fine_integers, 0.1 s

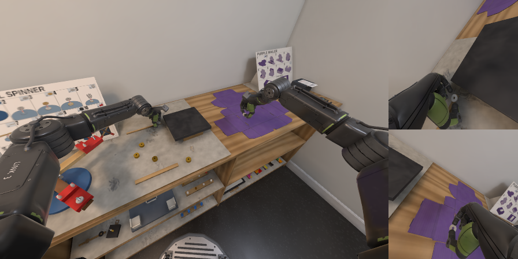R 656 -226 106, 0 1 -100, 97 25 0, 4, tips 18 32 107, 18 58 108, 7 43 69, -9 41 61, -21 40 55. L 666 243 18, 0 0 -100, -100 0 0, 15, tips 17 -25 107, 17 -68 108, 6 -43 74, -10 -40 66, -21 -39 59. Base. Head 3 44. Camera 107 4 517, 72 4 -69, 5 -100 0
65591,-22617,10589,-19205,-24837,-87,352,1787,3213,10695,1838,5790,10752,672,4340,6856,-948,4090,6123,-2115,3965,5530,66619,24347,1760,22251,-22157,37,1542,1712,-2542,10667,1724,-6834,10768,637,-4334,7394,-965,-4016,6566,-2142,-3931,5907,0,0,0,530,7597

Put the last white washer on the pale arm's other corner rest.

65569,-22617,10611,-19211,-24844,-82,77,1812,3350,10586,1891,5587,10680,667,4340,6884,-957,4109,6156,-2093,3964,5564,66632,24326,1314,22213,-22177,10,1516,1705,-2526,10668,1745,-6822,10760,639,-4336,7378,-968,-4041,6530,-2164,-3909,5883,0,2,1,538,7597
